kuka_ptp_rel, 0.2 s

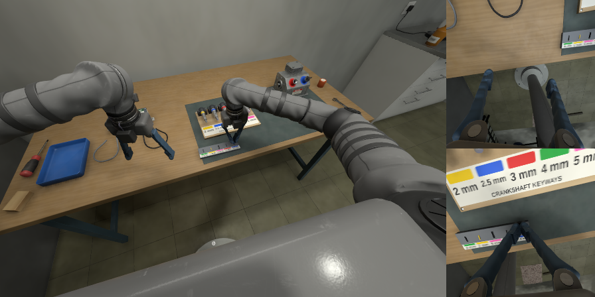R joints 63 37 -70 97 109 -119 94, 533 -185 32, 0 -2 -100, 2 -100 2, 0. L joints 87 40 -83 118 129 -117 103, 440 135 161, 0 0 -100, -25 -97 0, 124. Camera 91 -19 596, 58 -15 -80, -26 -97 0

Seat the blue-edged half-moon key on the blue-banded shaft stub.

R: PTP_REL {A1 2.26, A2 -1.29, A3 -0.27, A4 -1.95, A5 1.48, A6 -1.34, A7 -0.01}
R: GRIP(0.0)
